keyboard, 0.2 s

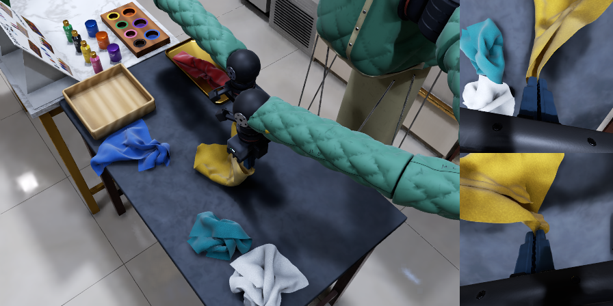R 36 965 820, 0 100 0, -58 0 81, 2. L 51 899 616, 0 100 0, 76 0 65, 2. Base. Camera 1104, 0 81 58, 100 0 0

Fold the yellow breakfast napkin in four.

R> a13 r17 w4 q8 z3 L> a2 r10 s1 x2
